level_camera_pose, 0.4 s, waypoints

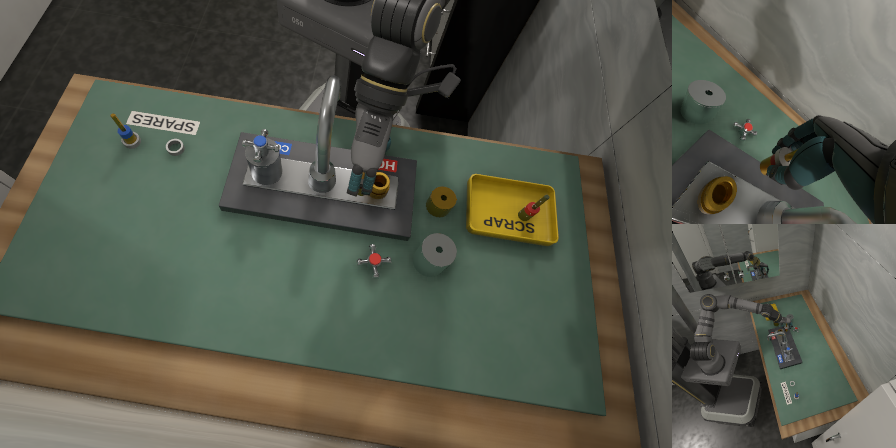R 66 491 275, -2 100 -4, -35 -4 -94, 13, tips 13 25 104, 20 51 106, 4 52 106. Base. Camera 616, 5 92 39, 100 -5 0
R517623319498600496465496406013t500500500i500500500m500500500 B500500500

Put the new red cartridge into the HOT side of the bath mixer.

R525627327499600497468497405001t502517494i498491497m501491497
